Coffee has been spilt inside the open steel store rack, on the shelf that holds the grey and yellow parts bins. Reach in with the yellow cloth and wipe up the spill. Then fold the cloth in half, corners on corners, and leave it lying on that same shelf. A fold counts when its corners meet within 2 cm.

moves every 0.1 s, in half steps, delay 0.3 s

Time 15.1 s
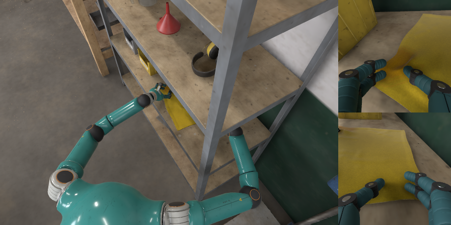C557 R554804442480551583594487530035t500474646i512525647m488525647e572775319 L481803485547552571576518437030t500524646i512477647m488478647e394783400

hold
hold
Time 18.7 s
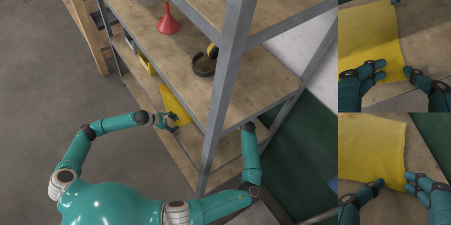C557 R565803441473559576587481545034t500474646i512525647m488525647e571774322 L495802425568568526518518403030t500524646i512477647m488477646e385783401

L498502501502498499500
L498504501
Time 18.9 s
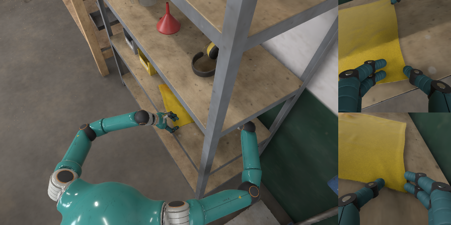C557 R565803441473559576587481545034t500474646i512525647m488525647e571774322 L495802425568568526518518403030t500524646i512477647m488477646e385783401

R500508500 L501506502
Rt500503499i500497499m500497499 L504506502
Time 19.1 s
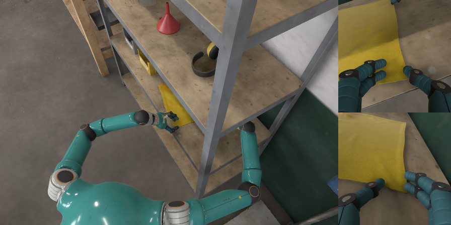C557 R565804441474559576588481545034t500474645i512525647m488525647e571774322 L495802425568568526519518403030t500524646i512477647m488477646e385783401

R498508501500498497500t500509497i500493498m500493498
R496510501501496494500t500515495i500488496m500488496 L503506500501502502500t500497499i500502500m500501500
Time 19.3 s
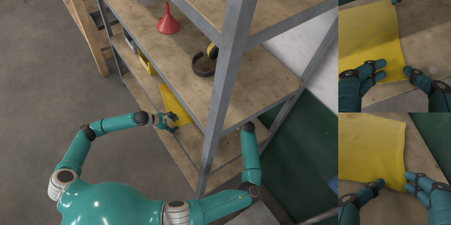C557 R565804441474559576588481544034t500474645i512525647m488525647e571774322 L495802425569568527519519404030t500524646i512477647m488477646e384783401

R496508501501496492500t500517494i500487496m500487496 L501506502502504503500t500491497i500506498m500506498
R494506499501496492500t500513496i500489497m500488497 L501506502504504502500t500485495i500511497m500511497
